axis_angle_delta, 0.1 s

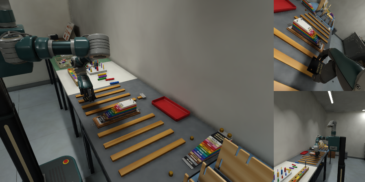R 349 -123 77, 0 -1 -100, -4 -100 1, 56, tips 15 10 125, 24 81 125, 7 81 125, -10 41 63, -21 39 58. Base. Camera 119 -1028 598, 47 74 -47, 85 -53 0

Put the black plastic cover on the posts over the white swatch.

position: 2.9 -3.4 2.6; rotation: -0.07 0.23 0.97 0.3; gripper: 5.4; thumb: 0.0 0.2 0.0; index: 0.0 -0.1 0.0; middle: 0.0 -0.1 0.0; ring: 0.0 0.0 0.0; little: 0.0 0.0 0.0
base: 0.0 0.0 0.0
